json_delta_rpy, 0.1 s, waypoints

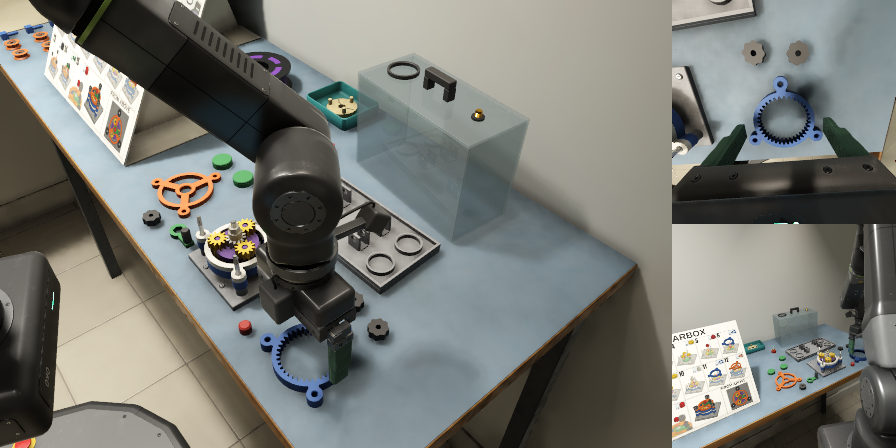R 485 -173 42, 0 1 -100, 36 -93 -1, 100. Base. Camera 407 -542 567, 22 70 -68, 95 -31 -1

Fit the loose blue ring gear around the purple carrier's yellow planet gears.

{"arm": {"position": {"x": 0.0, "y": 0.0, "z": -15.0}}, "base": {"forward": -0.5, "left": 0.1, "turn_left": 0.0}}
